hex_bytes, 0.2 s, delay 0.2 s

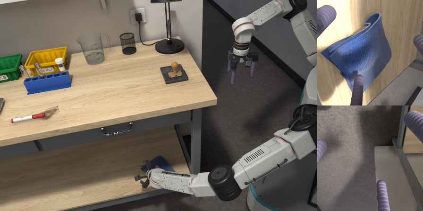R 329 744 1091, 0 100 0, -56 0 -83, 116. L -170 1273 929, -32 68 66, -30 -73 61, 116. Camera 1605, -5 64 77, 100 9 0

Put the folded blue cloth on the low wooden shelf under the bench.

8008008008008008000008047AD7A27F68127C0000
